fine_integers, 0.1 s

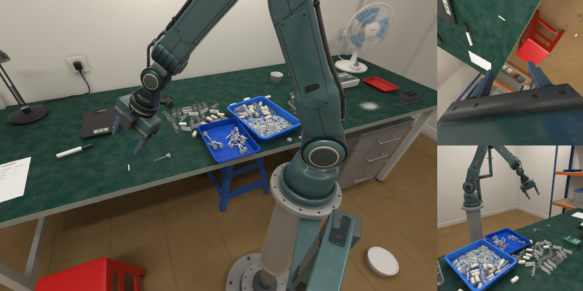R 483 102 229, 49 21 -85, -87 12 -48, 71. Camera 55 424 624, 31 -68 -66, -91 -42 0
48260,10210,22869,-17758,18999,-2630,7147

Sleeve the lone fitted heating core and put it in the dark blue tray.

52546,8247,19151,-21725,17849,-4159,3147
